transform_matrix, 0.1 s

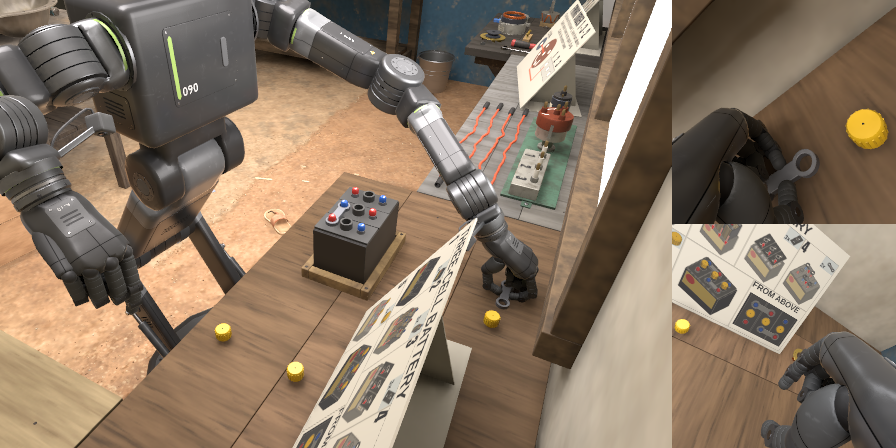R 325 -394 237, 0 0 -100, 100 0 0, 20, tips 15 22 124, 15 72 126, 6 44 74, -10 41 66, -21 39 59. L 667 147 -3, 0 0 -100, -99 -16 0, 4, tips 18 -33 106, 18 -59 108, 7 -44 68, -10 -40 60, -21 -39 55. Base. Camera 780 -587 671, -46 65 -61, 81 58 2
right matrix: 0.003 1.000 0.003 0.325 1.000 -0.003 0.001 -0.394 0.001 0.003 -1.000 0.237; gripper: 0.020; thumb: 0.015 0.022 0.124; index: 0.015 0.072 0.126; middle: 0.006 0.044 0.074; ring: -0.010 0.041 0.066; little: -0.021 0.039 0.059
left matrix: 0.157 -0.988 -0.001 0.667 -0.988 -0.157 0.000 0.147 -0.001 0.001 -1.000 -0.003; gripper: 0.004; thumb: 0.018 -0.033 0.106; index: 0.018 -0.059 0.108; middle: 0.007 -0.044 0.068; ring: -0.010 -0.040 0.060; little: -0.021 -0.039 0.055
base: 0.000 0.000 0.000

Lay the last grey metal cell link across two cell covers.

right index: 0.015 0.071 0.126
left matrix: 0.158 -0.987 -0.002 0.667 -0.988 -0.158 0.000 0.147 -0.001 0.002 -1.000 0.003; gripper: 0.000; thumb: 0.019 -0.037 0.104; index: 0.019 -0.054 0.105; middle: 0.007 -0.044 0.065; ring: -0.010 -0.040 0.058; little: -0.021 -0.039 0.054
